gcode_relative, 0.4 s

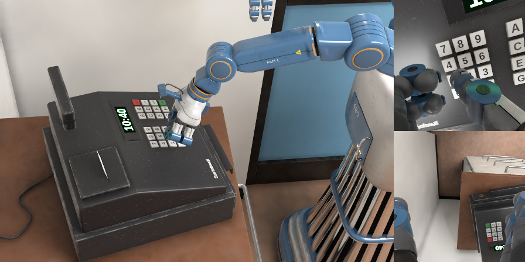R 503 -116 376, 0 0 -100, 0 100 0, 115, tips 0 -72 116, 15 70 117, -15 70 117. L 735 157 203, 50 9 -86, 3 -100 -9, 6, tips 0 1 114, 15 -28 95, -16 -28 95. Camera 851 1194 1363, -11 -66 -75, -99 12 5

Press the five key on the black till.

T1 G91 G1 X-0.1 Y0.0 Z0.0
T2 G91 G1 X14.2 Y-5.7 Z-12.5 A0.0 B0.0 C0.0 S6.6
